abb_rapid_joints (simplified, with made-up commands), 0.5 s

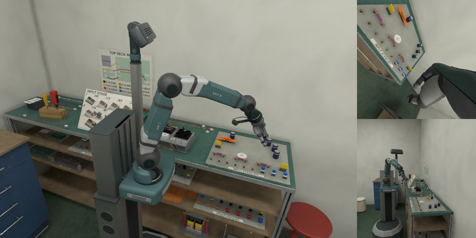R joints -27 9 102 31 -62, 569 230 285, 48 -35 -80, 28 93 -24, 11, tips 15 29 124, 15 65 125, 6 44 74. Torso joints 608. Base. Camera 380 -774 867, -21 87 -45, 97 26 4
MoveAbsJ [-26.6,9.3,101.8,30.5,-62.2], v10, fine, tool0;
g_MoveTo 10.7;
Set_thumb [15.0,28.5,124.4];
Set_index [15.4,64.8,125.4];
Set_middle [6.3,43.7,74.3];
Set_torso [607.9];
Set_base [0.0,0.0,0.0];

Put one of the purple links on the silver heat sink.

MoveAbsJ [-26.6,9.4,101.8,30.5,-62.2], v300, fine, tool0;
g_MoveTo 11.0;
Set_thumb [14.8,28.8,124.7];
Set_index [15.0,64.7,125.6];
Set_middle [6.2,43.4,74.7];
Set_base [0.0,0.0,12.7];
